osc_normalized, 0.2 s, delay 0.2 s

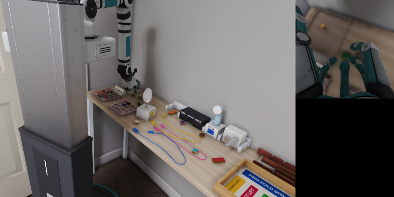R 633 55 56, 62 5 -78, -63 -57 -53, 93, tips 0 -124 124, 35 -12 147, 11 15 147, 12 -17 93, -29 -10 147. Base. Camera -567 -613 625, 83 38 -42, 45 -89 9

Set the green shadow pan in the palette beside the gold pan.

[0.000, 0.000, 0.000, 0.000, 0.000, 0.000, -0.15, 0.000, 0.068, 0.057, -0.014, 0.006, 0.000, 0.005, 0.014, -0.002, 0.000, 0.000, 0.000, 0.024, 0.009, 0.000, 0.000, 0.000, 0.000]
